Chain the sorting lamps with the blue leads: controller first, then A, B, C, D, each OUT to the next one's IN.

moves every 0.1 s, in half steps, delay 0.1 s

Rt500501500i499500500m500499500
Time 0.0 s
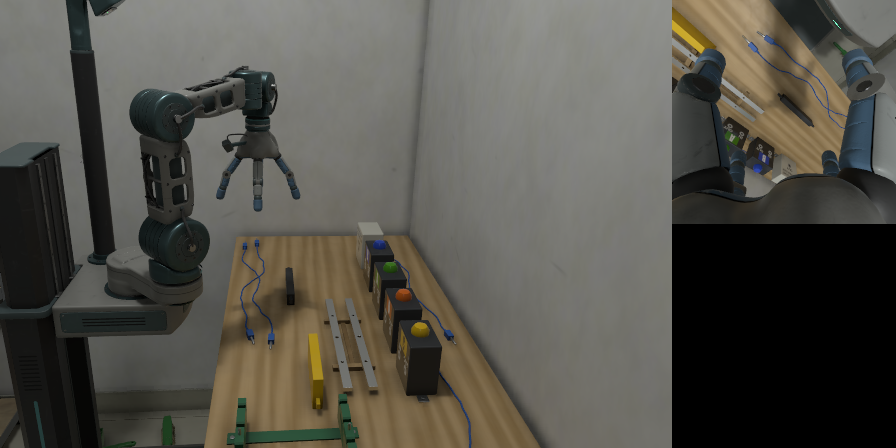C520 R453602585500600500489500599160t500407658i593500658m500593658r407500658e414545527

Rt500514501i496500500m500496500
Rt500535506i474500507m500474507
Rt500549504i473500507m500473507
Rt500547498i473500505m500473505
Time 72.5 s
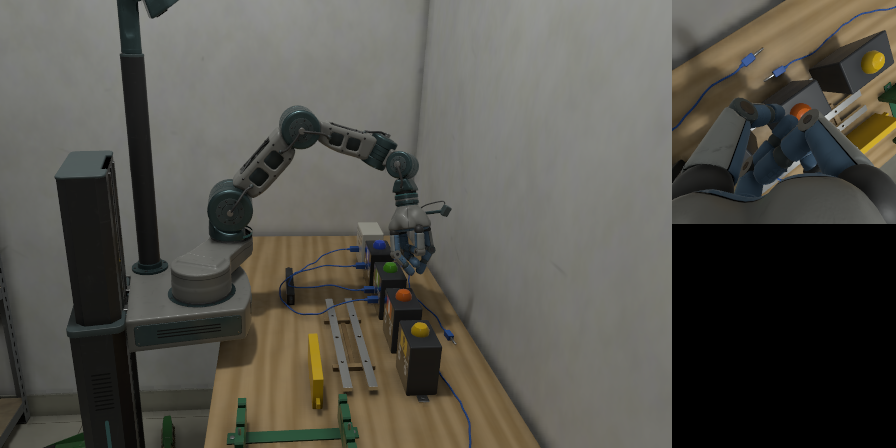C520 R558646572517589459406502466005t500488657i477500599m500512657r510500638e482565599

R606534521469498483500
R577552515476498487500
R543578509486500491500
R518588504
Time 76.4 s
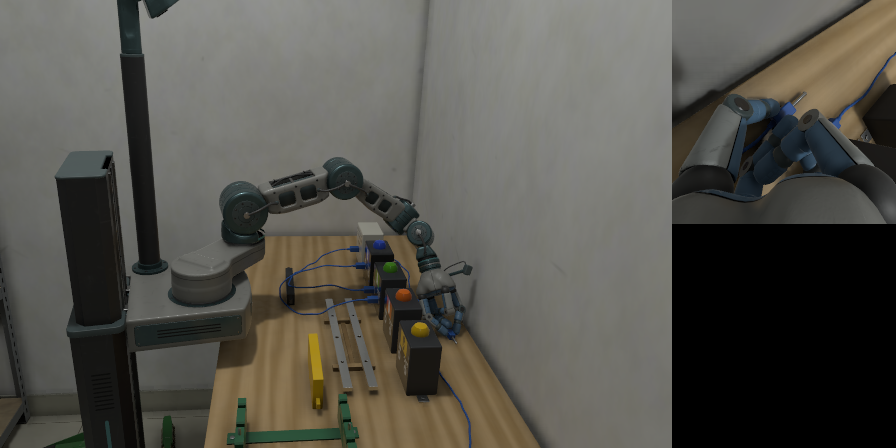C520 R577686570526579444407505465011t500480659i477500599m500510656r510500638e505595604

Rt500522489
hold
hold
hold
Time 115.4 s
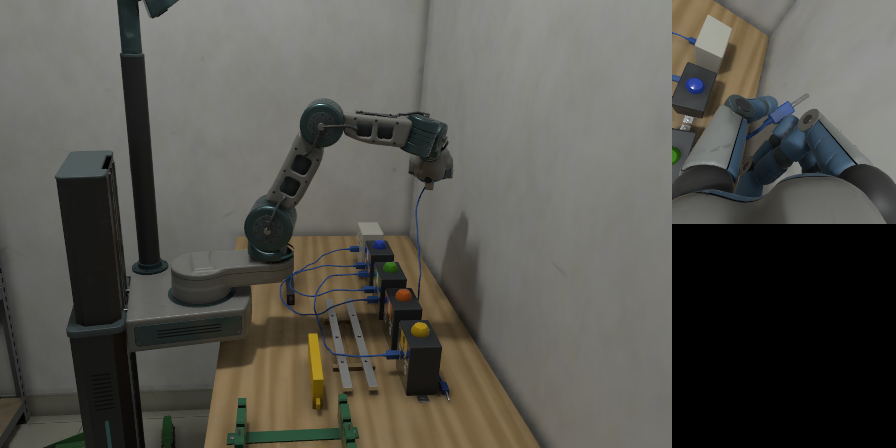C520 R567594630524557578596500471010t500476662i477500598m500505653r511500637e490551563

R487432606526506491500
R489432606527504490500
R489432606527504490500
R489432604527506490500
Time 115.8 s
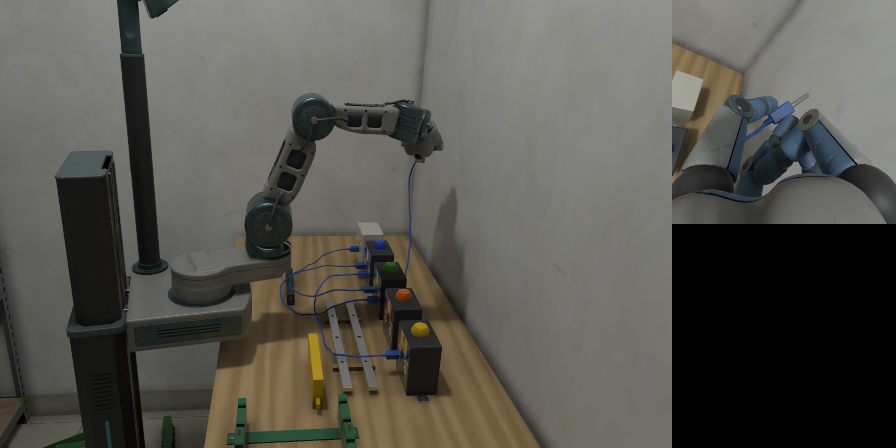C520 R564577656531537588594500467010t500476662i477500598m500505653r511500637e485550572

R490432602527506490500
R490432594525506489500
R494436554520506492500
R499438506514506493500
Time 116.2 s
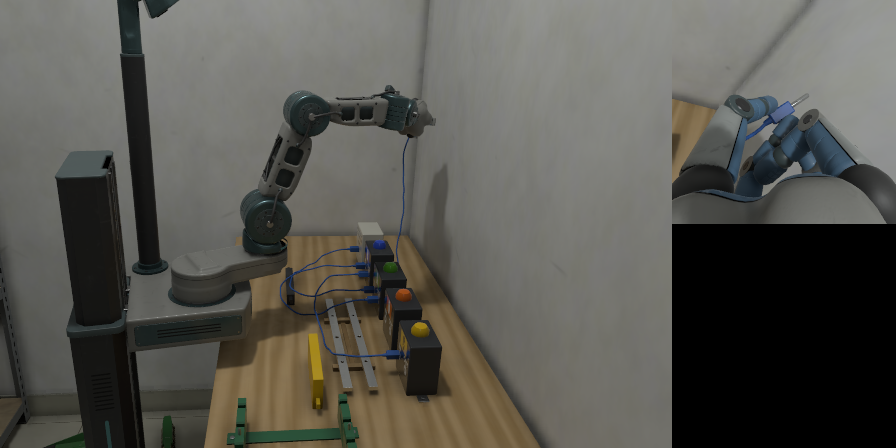C520 R562564672535521591593500464010t500476662i477500598m500505653r511500637e481550579

R504442446507506495500
R509444404
R509446385500502500500
R512448380500502500500
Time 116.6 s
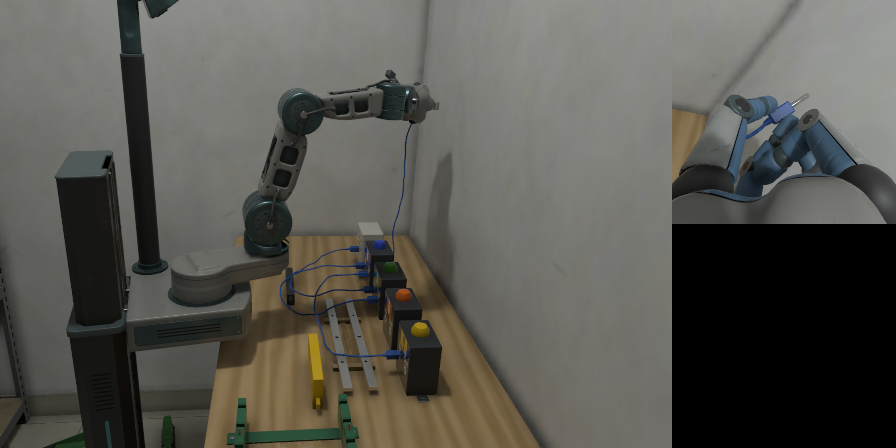C520 R564552655539518590592500460010t500476662i477500598m500505653r511500637e479548571

R509446383500502500500
R508442387500502500500
R508430406504502499500
R507414430509502496500
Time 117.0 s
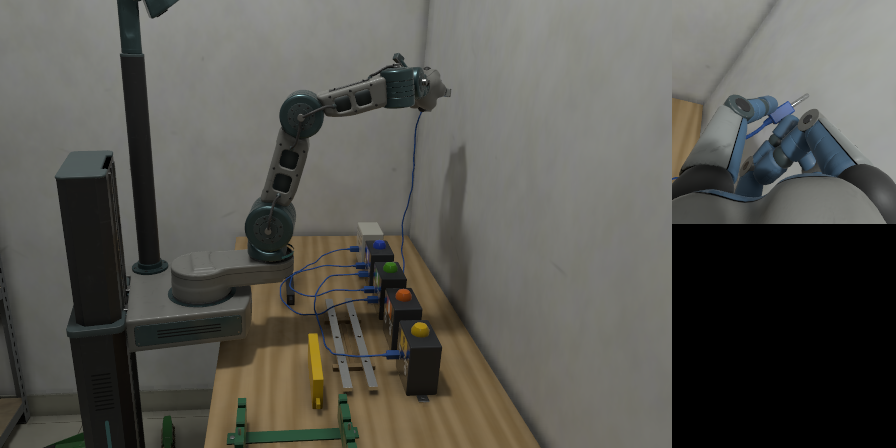C520 R566538632541516590591500458009t500476662i477500598m500505653r511500637e482548558

R503396458516502493500
R499382475521502490500
R483376492523502489500
R461374508523502489500
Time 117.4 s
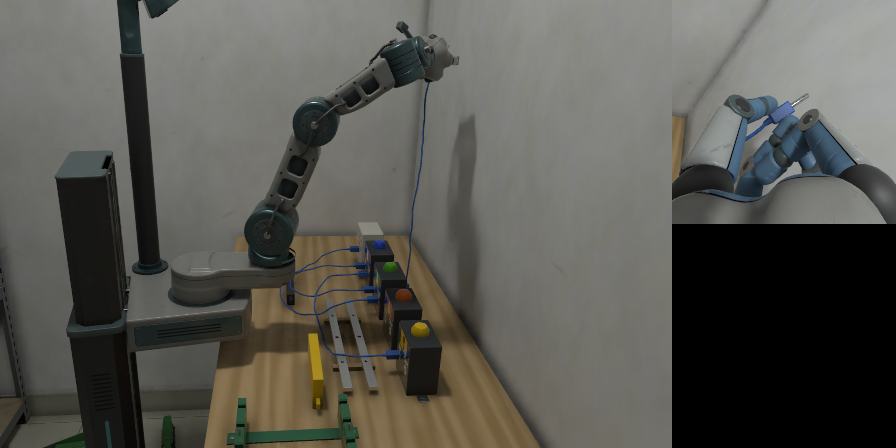C520 R565513625543502590590500457009t500476662i477500598m500505653r511500637e490551552

R420370529521502488500
R383374550519500490500
R355390562516500493500e422476548
R346414567511500494500e395476557
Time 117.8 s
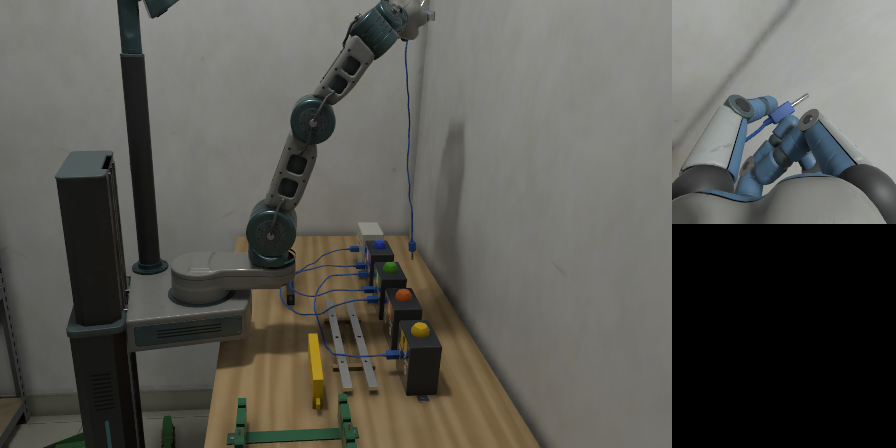C520 R542487634543488589590500456009t500476662i477500598m500505653r511500637e482548557

R342450568e367482557
R341480563502498498500e352492551
R341500563500496500500
R343512564498494502500
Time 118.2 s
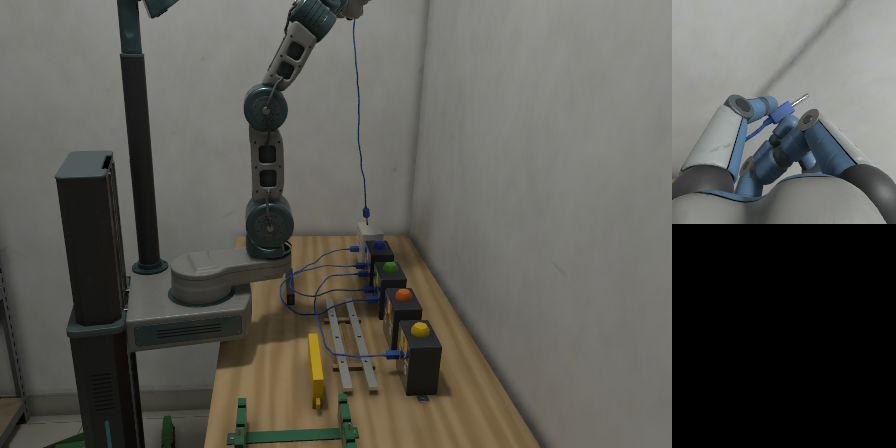C520 R507481648541484590591500458009t500476662i477500598m500505653r511500637e452546568

R342528566498488502500
R344542566498482502500
R346556569498476502500e380526517
R350566567498470502500e390526509
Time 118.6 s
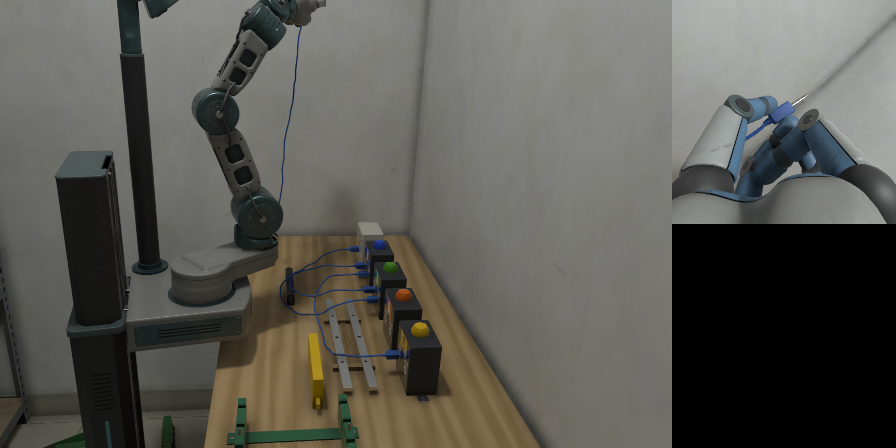C520 R468491664527486595596500473010t500476662i477500598m500505653r511500637e424551572

R360568557496470501500e407524496
R377568539492474500500
R415566496485484503500
R453566455481494504500
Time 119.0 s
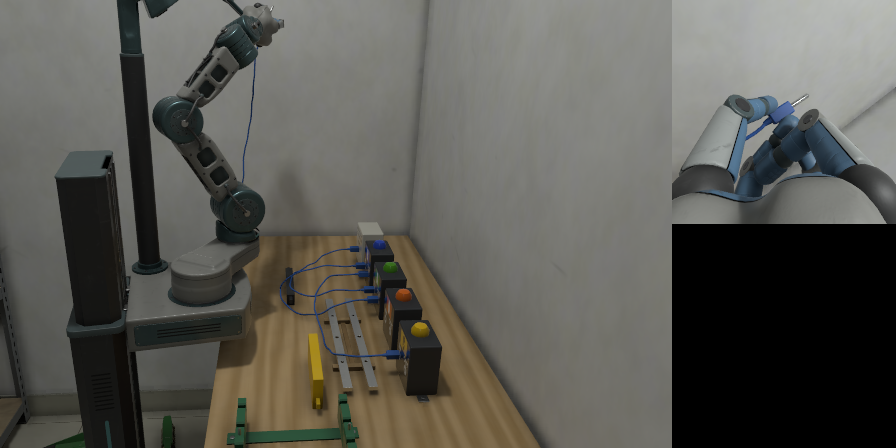C520 R446505670513491599599500487010t500476662i477500598m500505653r511500637e408557569

R489566418476500505500
R506568399472504504500
R517570393469506503500
R523570396468508505500
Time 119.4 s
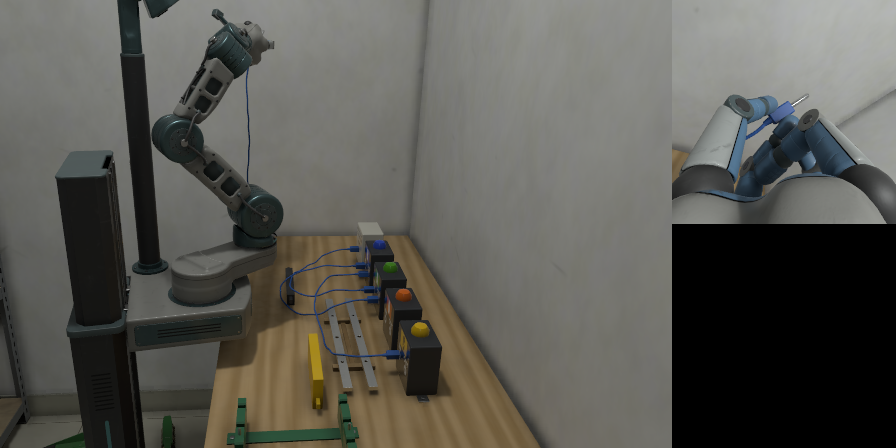C520 R446520650515510598599500485009t500476662i477500598m500505653r511500637e415564554

R529574404468508505500
R534576409470506506500
R534568419472506506500
R529556435476506505500
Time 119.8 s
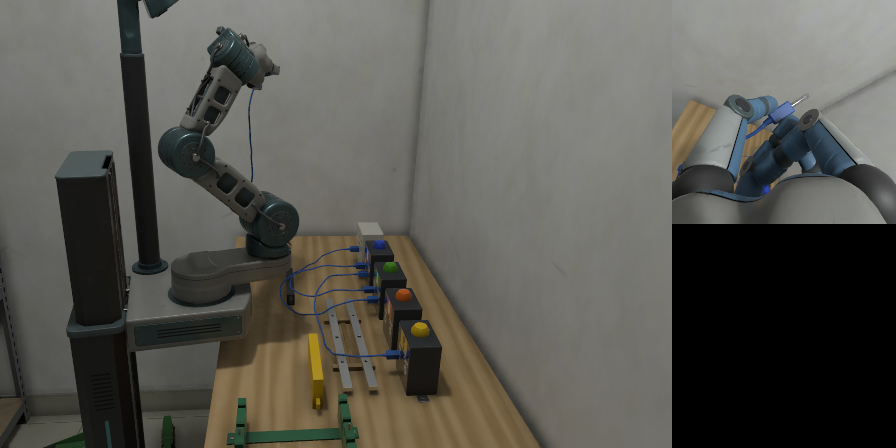C520 R452536630518530594598500481009t500476662i477500598m500505653r511500637e423566536

R519538461485504503500e519502459
R510518482491502502500e513502476
R504506493e510498492
Re504498499
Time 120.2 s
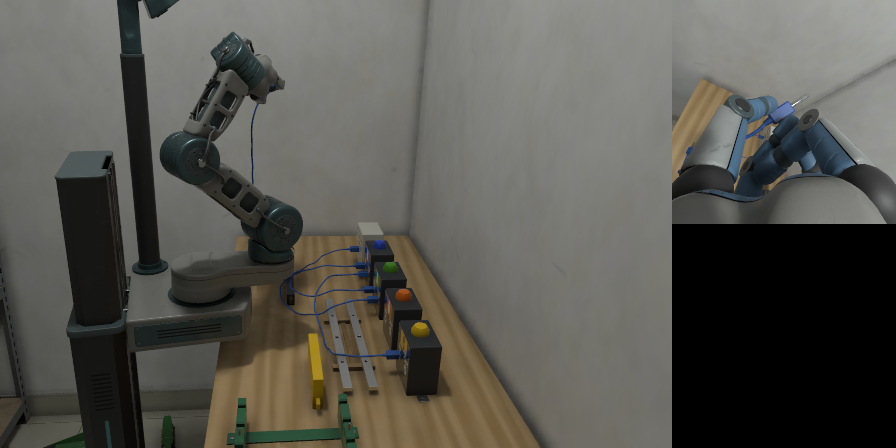C520 R455542624519537591598500479009t500476662i477500598m500505653r511500637e425567530

R500500500
hold
hold
hold
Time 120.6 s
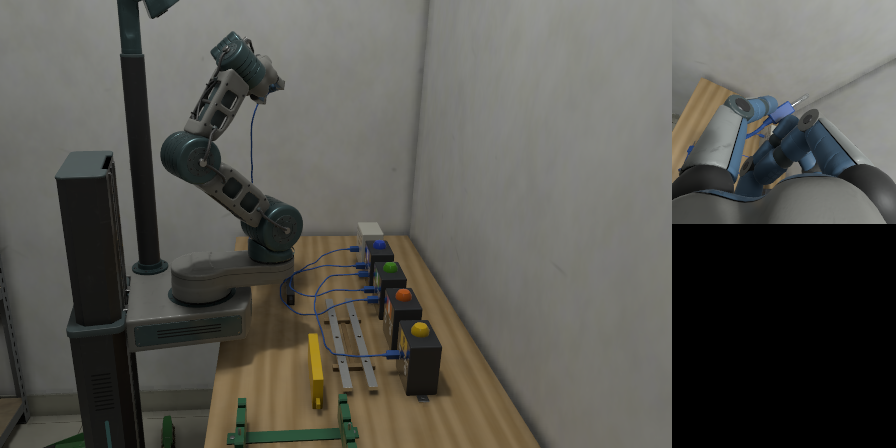C520 R455542625520538591598500479009t500476662i477500598m500505653r511500637e426567530

hold
hold
hold
hold
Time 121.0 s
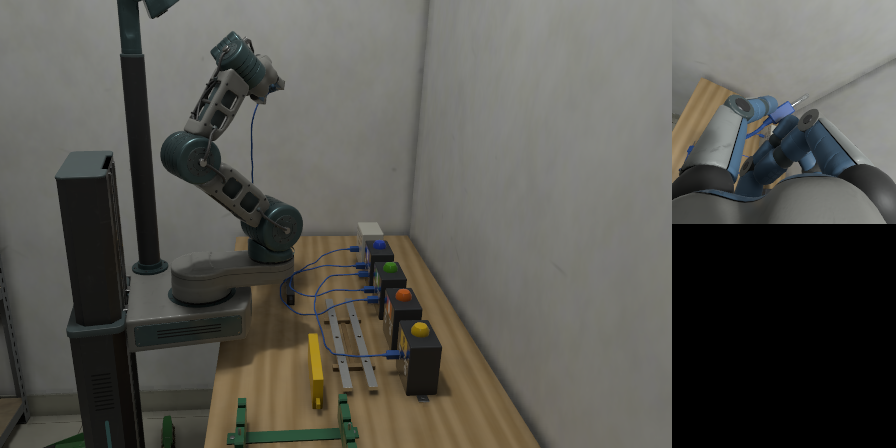C520 R455542625520538591598500479009t500476662i477500598m500505653r511500637e426567530

R517512487496512501500
R536526475489526502500
R554540461485538505500
R566552453482548508500e474518515
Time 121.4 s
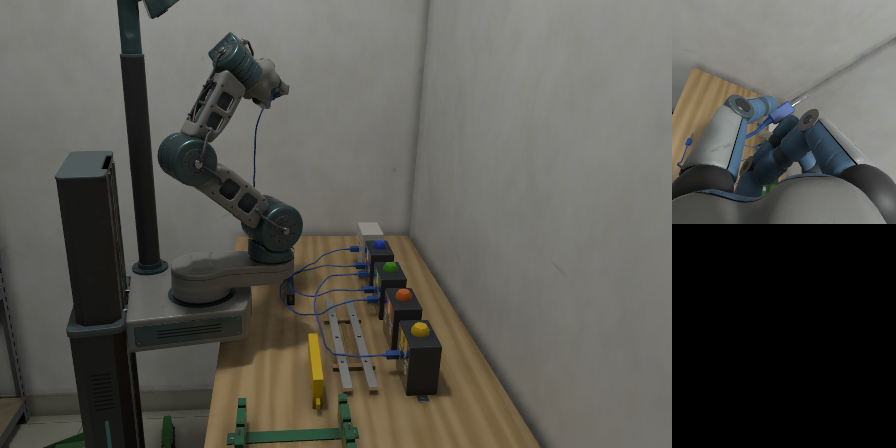C520 R462547620534544583593500463009t500476662i477500598m500505653r511500637e422568531

R573556446479554512500
R575558447479554514500
R579558448481554514500
R580560444484554517500
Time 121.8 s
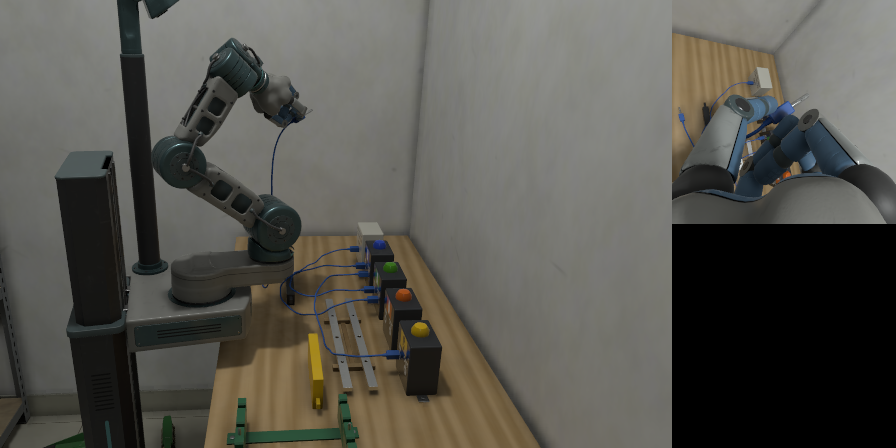C520 R480560608557559558571500430009t500476662i477500598m500505653r511500637e416571539

R580562442486550519500
R583562438486546519500
R582564432487540520500
R579564429489534520500
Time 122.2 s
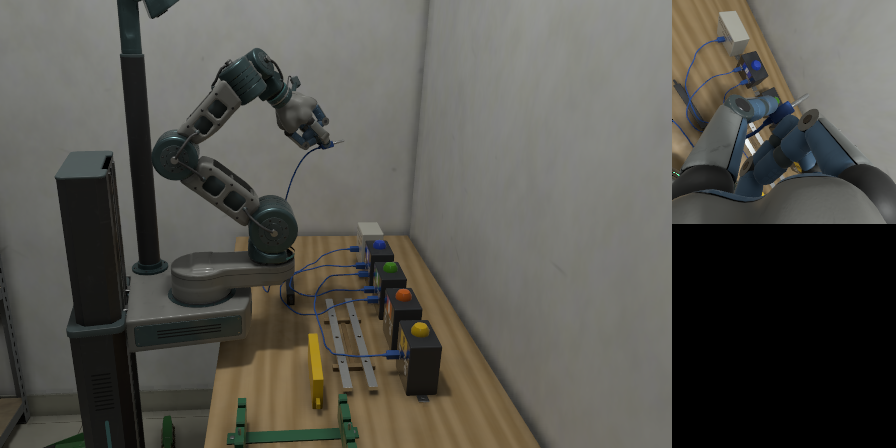C520 R498574594562572530544500410009t500476662i477500598m500505653r511500637e413569553

R578564425491528521500e527480582
R578566425492524519500
R576566423494520519500
R572566422494518519500
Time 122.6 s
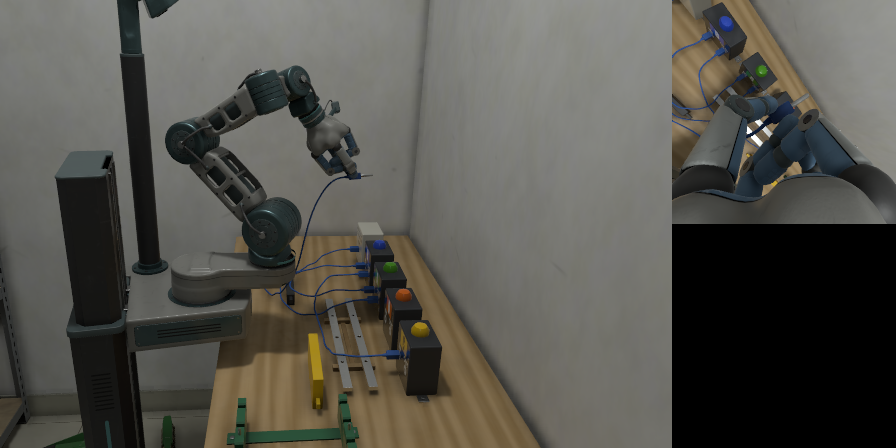C520 R514589577555582515526500404009t500476662i477500598m500505653r511500637e422564571

R567568418497522516500
R559570417497526512500
R546572412498530510500
R537576406496534507500
